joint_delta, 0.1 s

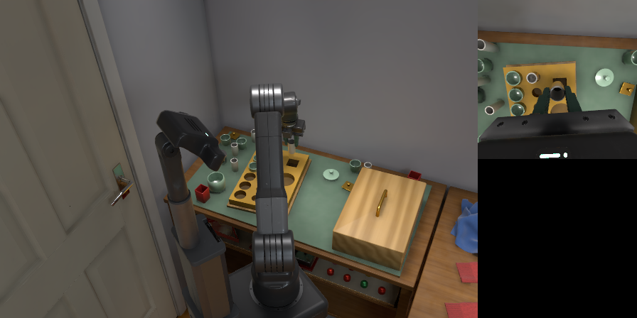R joints -59 52 68 -4 50 21, 458 508 155, 14 12 -98, 65 -76 0, 29. Torso joints 493. Base. Camera -374 -778 1445, 31 68 -66, 87 -49 -9

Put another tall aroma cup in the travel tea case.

R455494514498497537491 B500500500
